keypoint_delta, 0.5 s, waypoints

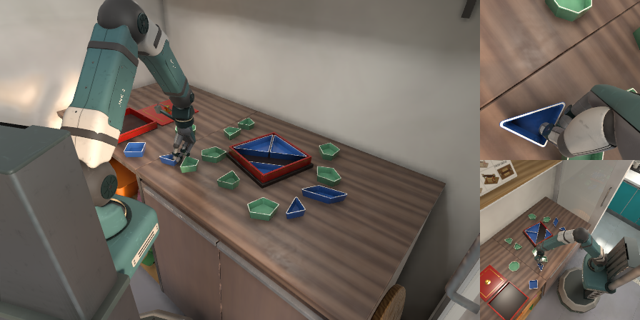R -212 615 916, -32 80 -50, 43 60 68, 0, tips 35 50 119, 20 49 122, 5 40 64. Base. Camera 640, 1 56 83, 100 -1 0

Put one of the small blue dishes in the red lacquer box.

R499503500501500498501500498t491509497i500500499m500501501 B500500500
